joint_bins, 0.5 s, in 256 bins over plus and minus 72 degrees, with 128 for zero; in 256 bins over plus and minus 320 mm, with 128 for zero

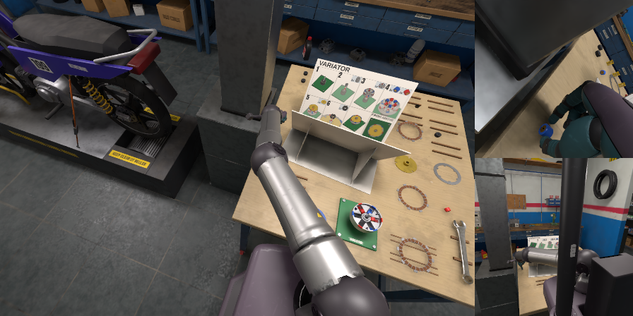R joints -37 101 -55 28 37 29 17, 762 251 22, 3 -25 -97, 99 15 0, 9, tips 15 30 125, 16 65 125, 6 44 74, -10 40 66, -21 39 59. Torso joints 876. Base. Camera 9 180 907, 50 18 -85, 34 -94 0

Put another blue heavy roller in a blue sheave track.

129 129 128 127 128 128 129 0 128 131 127 128 125 127 128 128 127 128 128 127 128 128 127 128 128 128 128
